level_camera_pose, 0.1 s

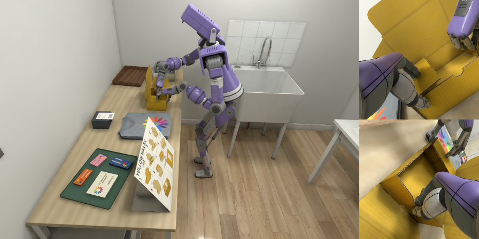R -164 946 1669, -33 93 15, 2 17 -98, 0, tips 16 37 125, 22 52 126, 4 50 125, -12 47 121. L -104 910 1475, -33 94 8, 93 33 -13, 62, tips 14 -13 126, 21 -89 127, 4 -91 125, -12 -93 121. Base. Camera 1796, 2 60 80, 100 -3 0
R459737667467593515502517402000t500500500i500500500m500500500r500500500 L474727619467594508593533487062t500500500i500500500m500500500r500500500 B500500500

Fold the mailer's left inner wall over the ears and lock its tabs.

R459737667467593515503517402000t500514495i499491497m500499500r500499500 L473728619470595505594531487045t502489498i500508499m500504500r500504500
